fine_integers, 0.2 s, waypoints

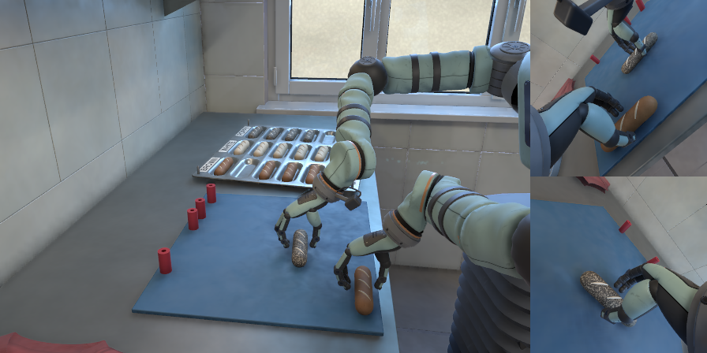R 561 -21 788, -1 0 -100, 100 -7 -1, 40, tips 13 13 105, 18 66 105, 3 66 105. L 456 114 789, 0 0 -100, -99 14 0, 40, tips 13 -13 104, 18 -65 105, 3 -66 105. Base. Camera 601 783 1270, 3 -92 -39, -100 -3 -1
56096,-2136,78772,-22950,-21406,68,4049,1281,1300,10455,1785,6582,10512,346,6634,10537,45577,11428,78924,20538,-23689,10,3972,1254,-1316,10433,1794,-6542,10535,348,-6554,10542,0,0,0

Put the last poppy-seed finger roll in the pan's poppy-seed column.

56106,-2096,78008,-22948,-21418,60,3636,1281,1600,10455,1785,6282,10512,346,6335,10537,45481,11454,78164,20533,-23692,36,3571,1255,-1616,10433,1794,-6242,10535,349,-6254,10542,-2,7,5
